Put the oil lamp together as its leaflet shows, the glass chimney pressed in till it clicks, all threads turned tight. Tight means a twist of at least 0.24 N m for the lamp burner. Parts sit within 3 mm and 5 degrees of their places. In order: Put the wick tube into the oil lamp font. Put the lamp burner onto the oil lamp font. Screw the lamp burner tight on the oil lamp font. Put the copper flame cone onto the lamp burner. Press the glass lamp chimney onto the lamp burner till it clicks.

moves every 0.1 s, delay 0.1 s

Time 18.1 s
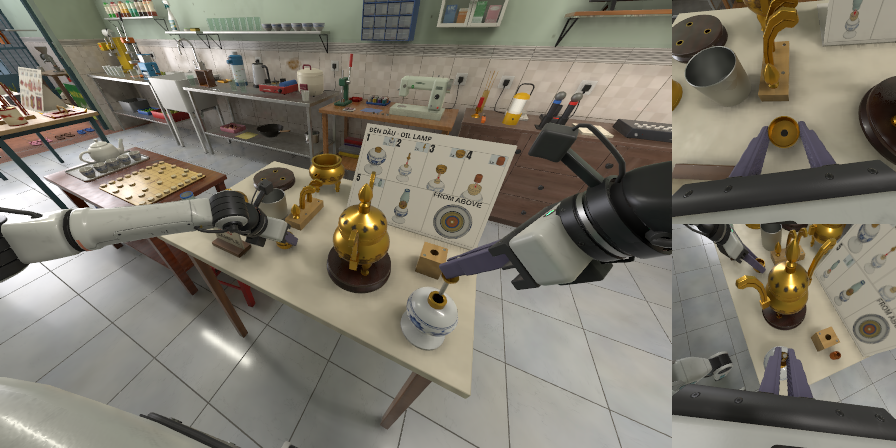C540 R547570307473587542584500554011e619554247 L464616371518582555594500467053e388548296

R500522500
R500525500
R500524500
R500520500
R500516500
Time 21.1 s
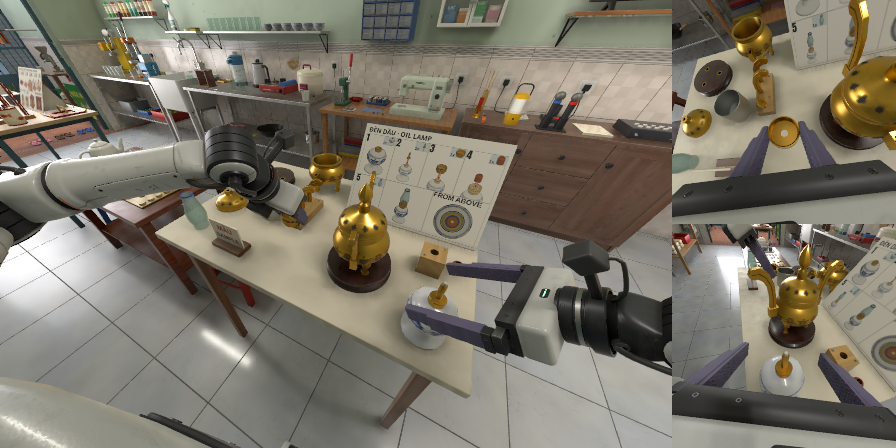C540 R545587308444557560574503567128e627568213 L477581358511582557589518458053e395537304

R499519500512495510500 L535468481502508509500e539479522
R499523501511496510500 L536470480501508508500e541478519
R500525501510496509500 L538473478500509507500e542477515
R500523501509497507500 L539476476499510507500e542476511
R501516500507498504500 L540478475498511505500e540472506
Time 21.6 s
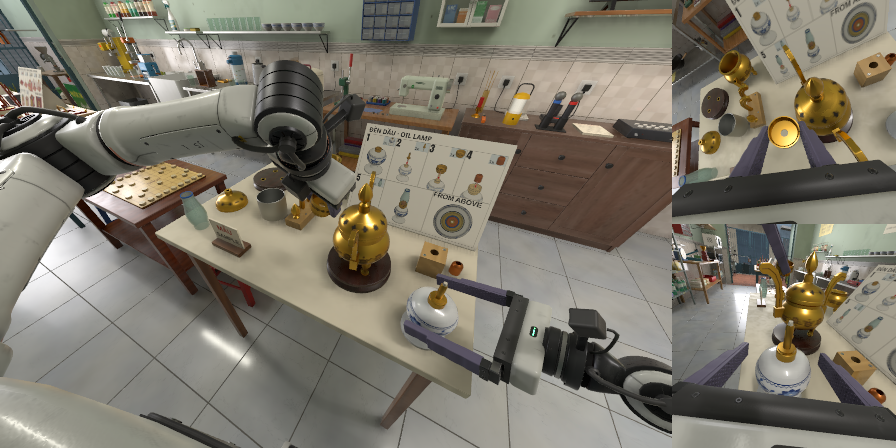C540 R544598309430533563568502574128e625571199 L497565346507582557577532445053e417526315

R500509500504499502460 L542482474497511503500e536475503
R500504500501499501460 L543487472496512502500e535483502
R500502500500500500460 L544494470495513499500e532492501
R500500500500500500465 L544499468494514496500
L542505468493514494500
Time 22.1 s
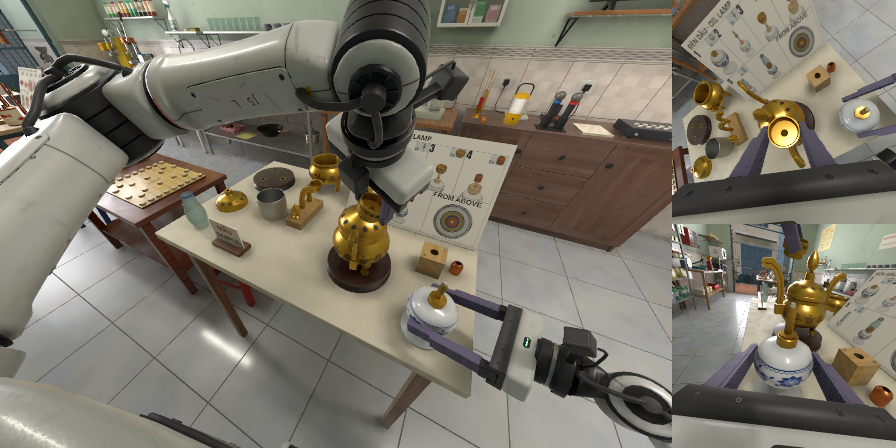C540 R544602309428527564567500575091e621578196 L521558330516586549561530427053e438515317

L540511469493514492500
L536516471493514490500
L532518472493513489500
L529519475493512489500
L526519477494511489500
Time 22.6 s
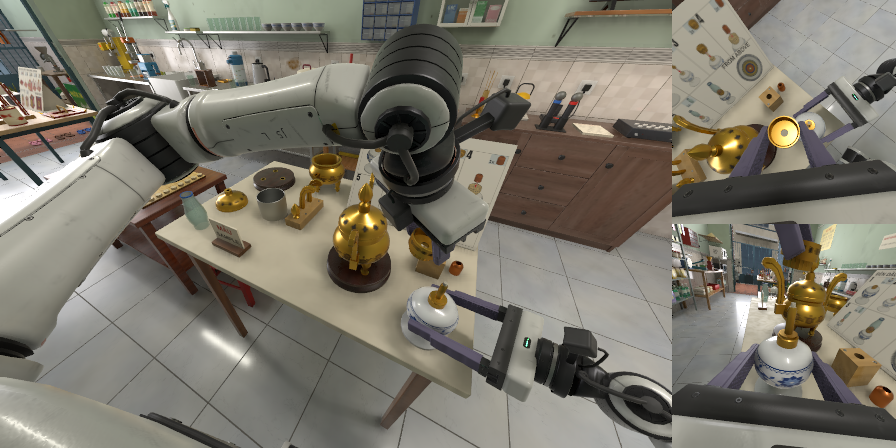C540 R545602309428527564566500575091e621578196 L541565313540587530543511410053e446523319

L521516481495509490500
L514511486497506493500
L507506493498504496500
L503503497
hold
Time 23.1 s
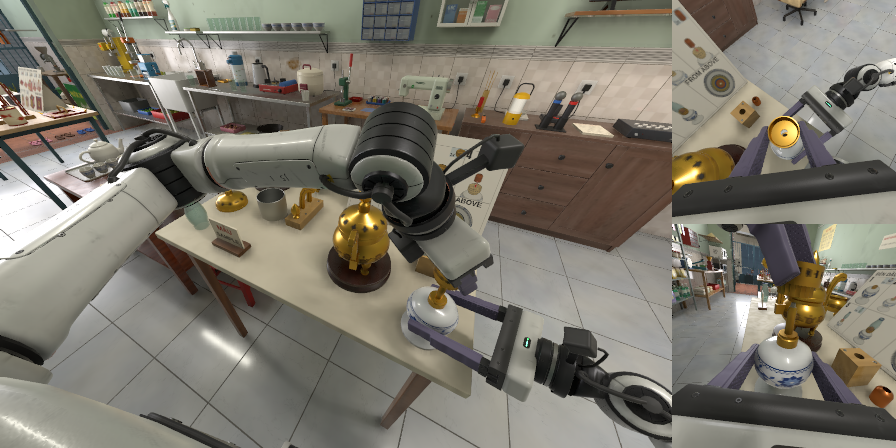C540 R544602309428527564566500575091e621578196 L550572306554582518531500405053e445534320

hold
hold
L499506501
L499514501
L500520501
L500523500
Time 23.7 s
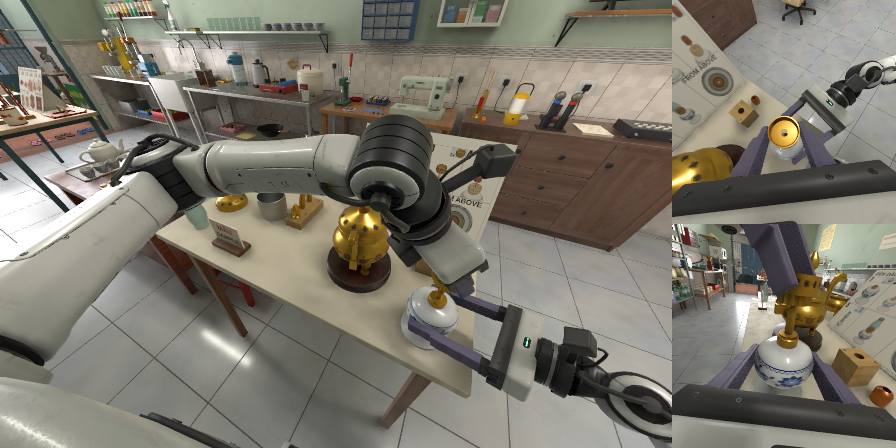C540 R544602309428528564566500575091e621578196 L550575306554582518531500405053e444536320

L500522500
L500518500
L500514500
L499510500
hold
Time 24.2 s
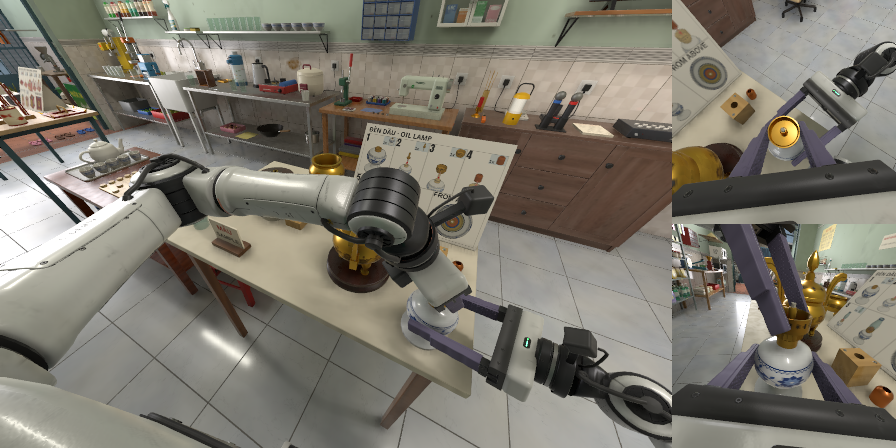C540 R544602309428527564566500575091e621578196 L550585306554582518531500405053e443542320

L499502500
hold
hold
L500502500500508500500
L500502499500516500500
L500501499500518500500
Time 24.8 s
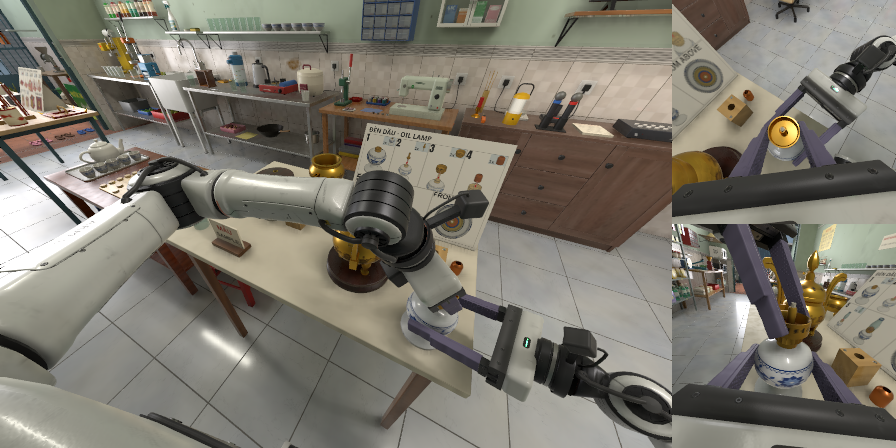C540 R544602309428528564566500575091e621578197 L550587306556582513523500403053e442543320

L500501499500519500500
L500501499500519500500
L500501499500517500500
L500501500500511500500
L500501500
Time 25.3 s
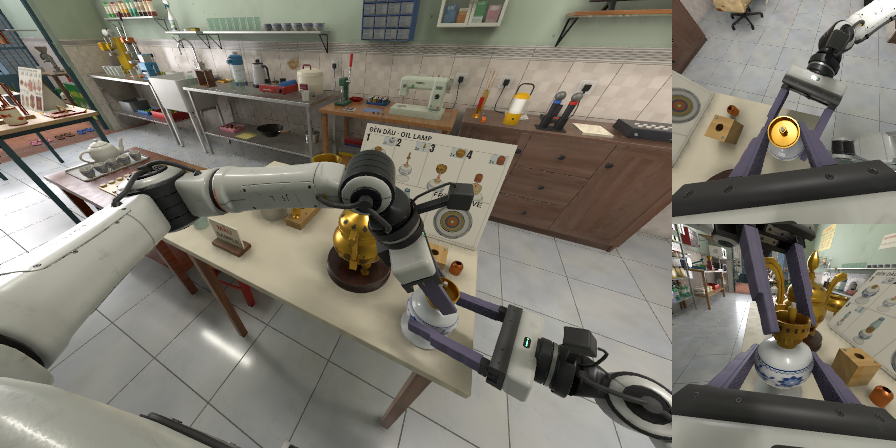C540 R545602309428528564566500575091e622578196 L550587305557582495492500400053e438544319

hold
hold
L500501500500500500513
hold
hold
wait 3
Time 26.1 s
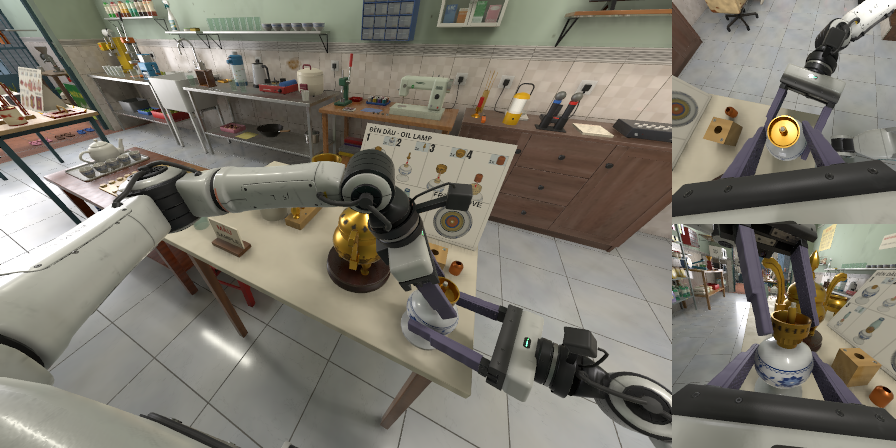C540 R544602309428528564566500575091e621578196 L550587305557582493488500401066e438545319

L500500500500500501500
L499500500500500504500
L499501500501500508500
L499502500502500513500
L499502500502500516500
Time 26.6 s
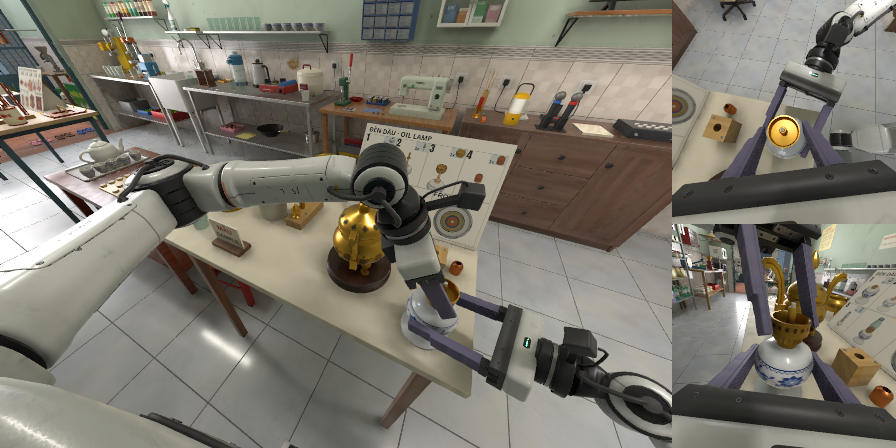C540 R545602309428528564566500575091e621578196 L550587305552585494488500401066e441542320

L499501500502500517500
L498501500502500517500
L498501500502500518500
L498500500502500517500
L499500500503500516500
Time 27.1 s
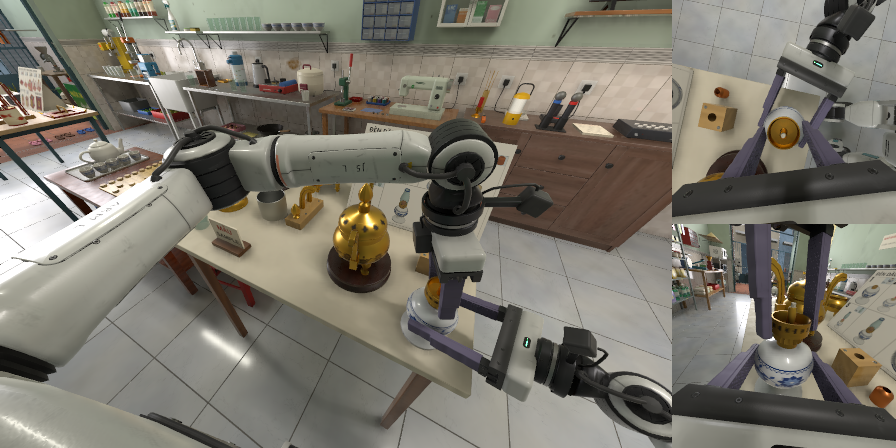C540 R544602309428527564566500575091e621578196 L549588305518598497488500401066e460532318

L499500501502500513500
L499500500501500509500
L499500500501488505500
L499500500501467502500
L500500500500453501500
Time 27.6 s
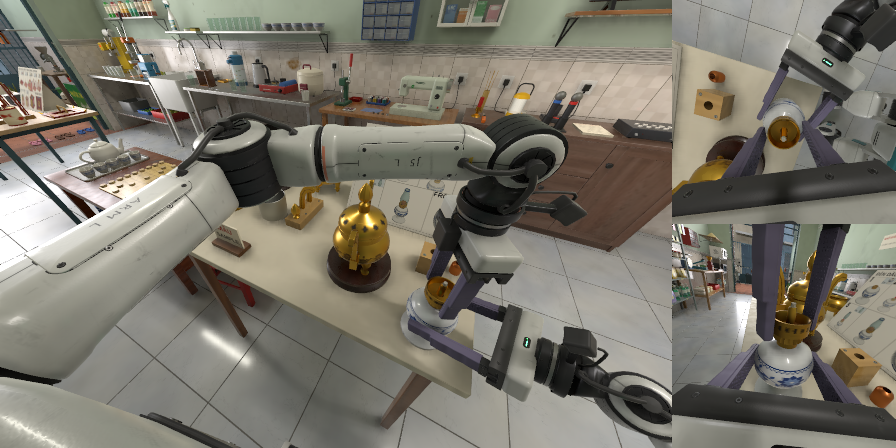C540 R544602309428527564566500575091e621578196 L548588305500600500503500400066e473527313

L500500500500449500500
L500500500500448500500
L500500500500448500500
L500500501500448500500
L500499500500449500500
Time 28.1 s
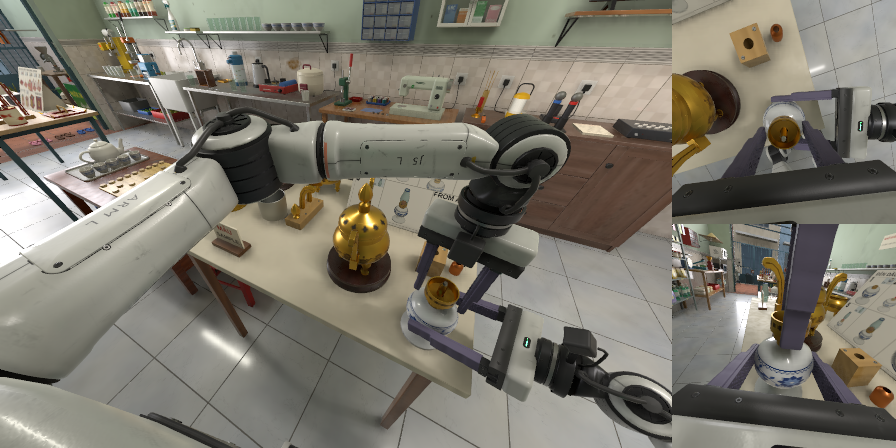C540 R544602309428527564566500575091e621578196 L548588305499600500579500439066e474526312

L500499500500449500500
L500500500500448500500
L500501500500448500500
L500500500500449500500
L500499500500449500500e500492499
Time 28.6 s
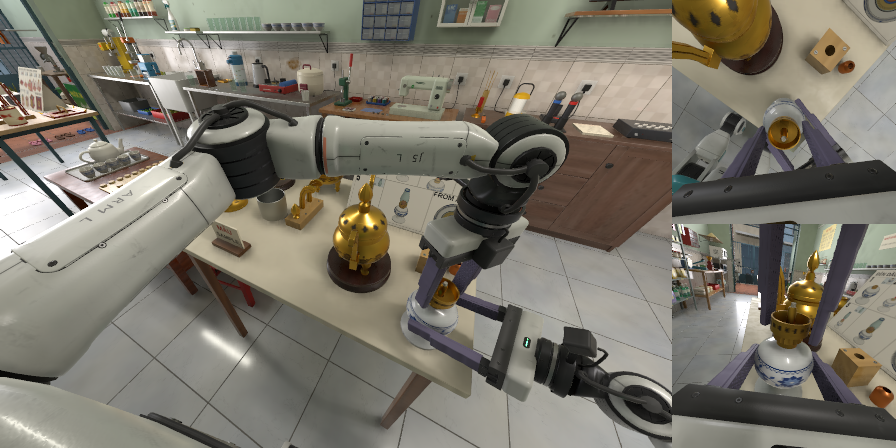C540 R544602309428527564566500575091e621578196 L548588305500600500591500542066e473524312

L500500500500448500500
L500500499500460500500
L500500500499481500500
L500500500
hold
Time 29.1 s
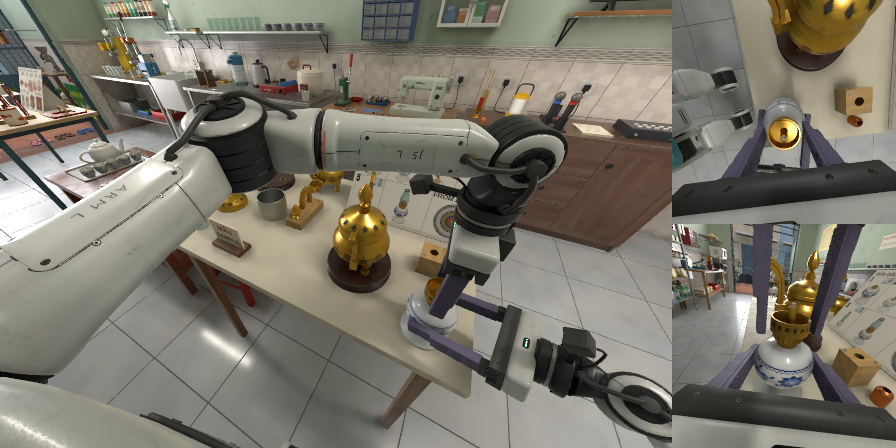C540 R544602309428527564566500575091e621578196 L548588305500600499546500589066e473521312

L500500500500501501483
hold
L500500500500500500500
hold
hold
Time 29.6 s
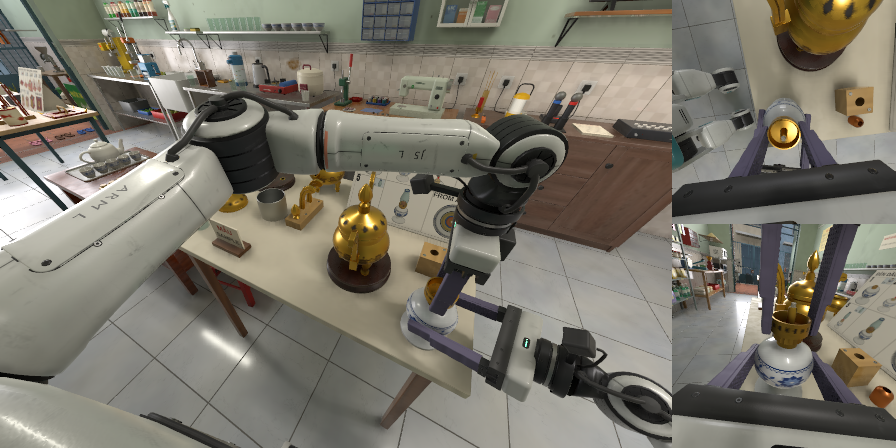C540 R544602309428528564566500575091e621578196 L548588305500600499546501589053e474522312

hold
L499500500501512500494
L499500500501534500500
L500500500500548500500
L500500500500552500500
L500500500500552499500
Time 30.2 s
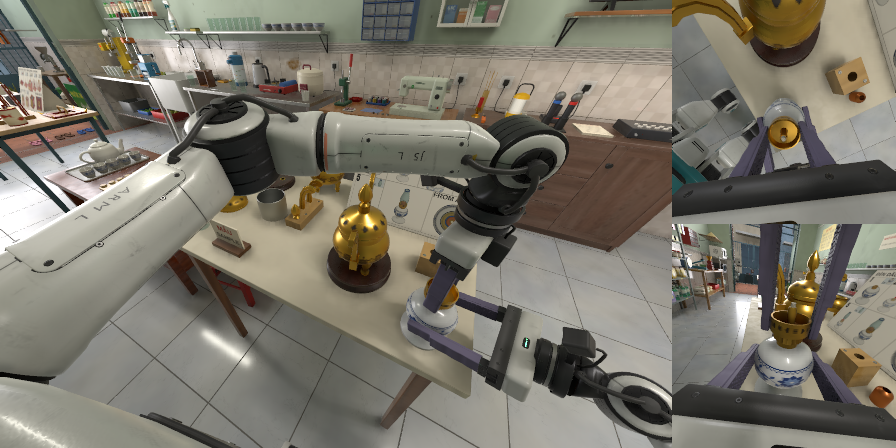C540 R544602309428528564566500575091e621578196 L548588305499600500579501561053e474523312

L500500500500552499500
L500500500500553499500
L500500500500553499500
L500500500500553499500
L500500500500553500500
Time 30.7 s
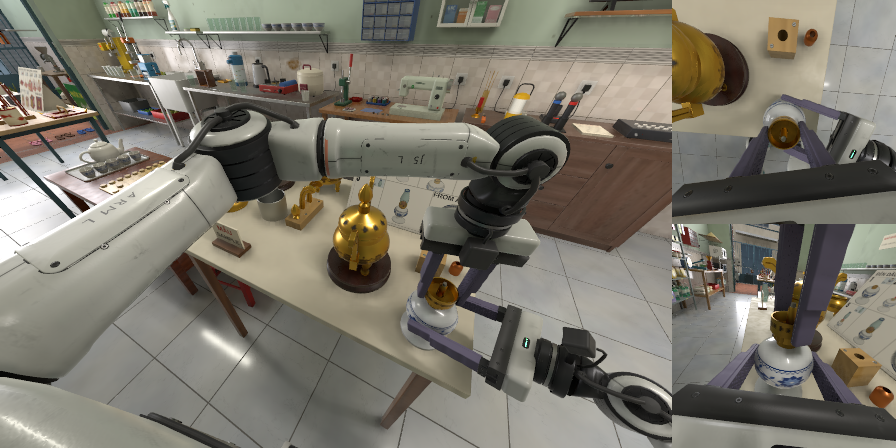C540 R544602309428528564566500575091e621578196 L548588305499600500597501475053e474525312

L500501500500552500500
L500501500500552499500
L500500500500553499500
L500501500499553500500
L500501500500553500500
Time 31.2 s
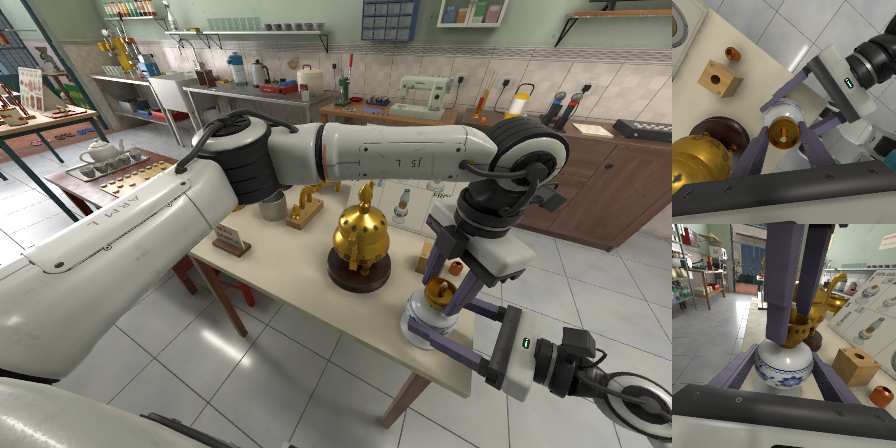C540 R544602309428527564566500575091e621578196 L548589305500600501530501405053e474526313

L499501500500552500500
L500501500500552500500
L500501500500553500500
L500501500500553500500
L500501500500553500500
